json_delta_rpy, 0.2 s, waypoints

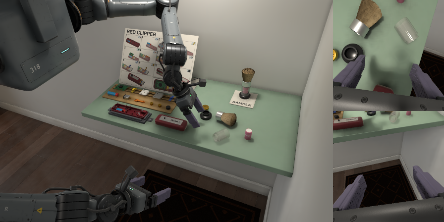R 517 -136 64, 21 82 -53, 98 -15 14, 94. L 531 226 72, 46 8 -88, 17 -99 0, 90. Camera 802 -512 732, -39 68 -62, 90 44 -8

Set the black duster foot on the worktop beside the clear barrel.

{"right": {"position": {"x": 0.0, "y": -0.1, "z": -0.2}}, "left": {"position": {"x": -0.8, "y": 8.9, "z": -2.1}, "rotation": {"roll": 0.0, "pitch": -0.5, "yaw": 1.0}, "grip": 0.80}}
